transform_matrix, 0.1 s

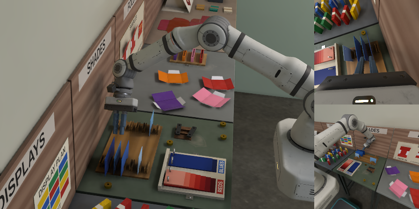R 724 -2 119, -4 57 -82, 98 -14 -15, 14. Base. Camera 413 1366 1067, 11 -85 -51, -99 -16 5
matrix: 0.196 0.980 -0.042 0.724 0.809 -0.137 0.572 -0.002 0.554 -0.146 -0.819 0.119; gripper: 0.014
base: 0.000 0.000 0.000

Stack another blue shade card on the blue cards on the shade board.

matrix: 0.065 0.998 -0.006 0.736 0.862 -0.053 0.504 -0.002 0.502 -0.038 -0.864 0.113
